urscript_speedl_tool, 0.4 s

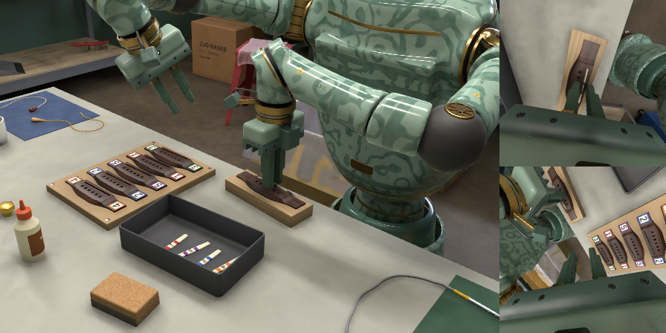R -115 330 841, 40 89 23, -77 46 -44, 24. L 51 460 797, 1 100 0, 69 -1 72, 14. Camera 507, 1 48 88, 100 -2 0

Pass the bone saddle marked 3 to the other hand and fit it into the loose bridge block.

speedl(in_tool([0.000, 0.000, 0.000, 0.00, 0.00, 0.00]), a=5) # right
rq_move(199) # right
speedl(in_tool([0.000, 0.002, -0.118, 0.00, 0.00, 0.00]), a=5) # left
rq_move(139) # left
